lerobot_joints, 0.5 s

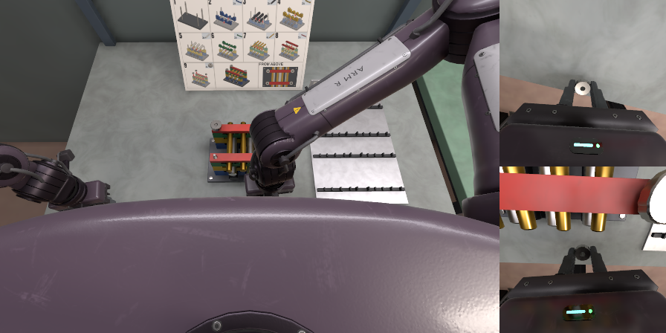R joints 95 10 -127 121 -55 -14 7, 277 -42 55, 0 0 -100, 13 -99 0, 28. L joints 81 99 -119 123 -55 -18 -60, 251 400 41, 0 0 -100, 20 -98 0, 28. Torso joints 842. Base. Head 0 68. Camera 111 4 671, 37 0 -93, 0 -100 0
{"right_j1.pos": 94.8, "right_j2.pos": 10.4, "right_j3.pos": -127.3, "right_j4.pos": 120.8, "right_j5.pos": -55.4, "right_j6.pos": -13.6, "right_j7.pos": 7.2, "right_grip.pos": 26, "left_j1.pos": 80.9, "left_j2.pos": 98.6, "left_j3.pos": -119.4, "left_j4.pos": 122.8, "left_j5.pos": -55.5, "left_j6.pos": -18.4, "left_j7.pos": -60.5, "left_grip.pos": 26, "t1.pos": 841.7, "forward.pos": 0.0, "left.pos": 0.0, "turn_left.pos": 0.0, "pan.pos": 0.0, "tilt.pos": 67.9}

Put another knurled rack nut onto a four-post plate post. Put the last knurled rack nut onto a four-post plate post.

{"right_j1.pos": 113.8, "right_j2.pos": 17.0, "right_j3.pos": -124.2, "right_j4.pos": 125.4, "right_j5.pos": -55.6, "right_j6.pos": 4.2, "right_j7.pos": -33.9, "right_grip.pos": 19, "left_j1.pos": 85.4, "left_j2.pos": 82.4, "left_j3.pos": -113.5, "left_j4.pos": 132.4, "left_j5.pos": -68.6, "left_j6.pos": -19.2, "left_j7.pos": 14.5, "left_grip.pos": 19, "t1.pos": 841.2, "forward.pos": 0.2, "left.pos": -0.1, "turn_left.pos": 0.0, "pan.pos": 0.0, "tilt.pos": 67.9}
